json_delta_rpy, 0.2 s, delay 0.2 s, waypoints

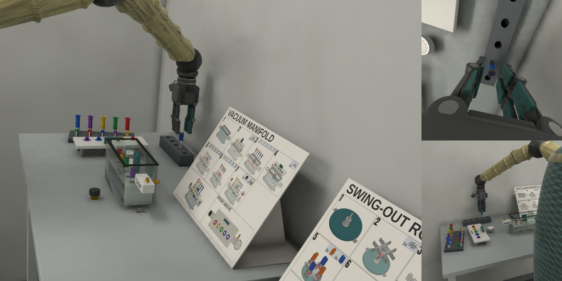R 933 -25 119, -1 0 -100, 99 -14 -1, 30. Camera 124 -1521 576, 51 82 -28, 86 -50 10

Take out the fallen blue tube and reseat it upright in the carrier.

{"arm": {"position": {"x": 1.0, "y": -0.6, "z": -12.6}, "rotation": {"roll": -0.1, "pitch": -0.1, "yaw": 0.0}}}
